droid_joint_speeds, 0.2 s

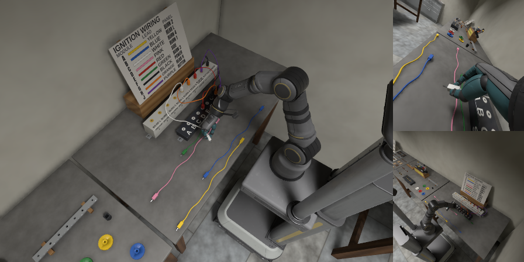R joints 13 26 5 116 -127 -56 66, 411 81 930, -17 16 -97, 33 94 10, 1, tips 13 29 104, 13 49 105, 5 37 53. Torso joints 579. Base. Camera 136 560 1873, 31 -43 -85, -81 -59 1

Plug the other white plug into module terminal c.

[0.12, -0.28, 0.05, 0.23, 0.20, 0.26, -0.76, 1.00, 0.000, 0.000, 0.000, 0.000, 0.000, 0.000, 0.000, 0.000, 0.000, 0.000, 0.000, 0.000, 0.00]
